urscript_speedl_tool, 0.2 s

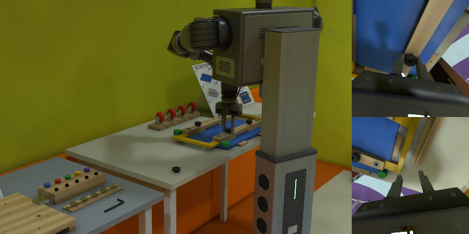R 433 585 2453, 0 100 0, 6 0 100, 43. L 234 669 2134, 0 100 -1, 89 0 -45, 31. Base. Camera 727, 0 28 96, 100 0 0

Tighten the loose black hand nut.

speedl(in_tool([0.000, 0.000, 0.000, 0.00, 0.00, 0.00]), a=5) # right
rq_move(156) # right
speedl(in_tool([0.002, 0.001, 0.001, 0.00, -0.02, 2.24]), a=5) # left
rq_move(203) # left
set_base([0.000, 0.000, 0.00])
